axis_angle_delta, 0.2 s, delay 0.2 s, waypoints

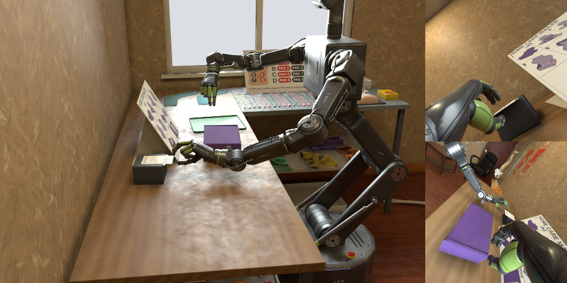R 533 -93 939, 6 16 -98, 27 95 17, 25, tips 15 27 124, 24 67 125, 6 67 125, -10 40 66, -22 39 60. L 704 306 844, 90 -9 -43, -43 5 -90, 30, tips 15 -24 124, 24 -70 125, 6 -70 125, -10 -40 66, -22 -39 59. Base. Camera 700 1738 1447, -8 -93 -36, -100 10 -2

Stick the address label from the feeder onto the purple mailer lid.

right position: 0.0 -0.1 0.0; rotation: 0.38 0.22 -0.90 0.1; gripper: 2.4; thumb: 0.0 -0.1 0.0; index: 0.0 0.0 0.0; middle: 0.0 0.0 0.0; ring: 0.0 0.0 0.0; little: 0.0 0.0 0.0
left position: 1.9 -0.2 -0.4; rotation: 0.18 0.24 0.95 0.2; gripper: 3.1; thumb: 0.0 0.0 0.0; index: 0.0 0.0 0.0; middle: 0.0 0.0 0.0; ring: 0.0 0.0 -0.1; little: 0.0 0.0 0.0
base: 0.0 -0.1 0.0
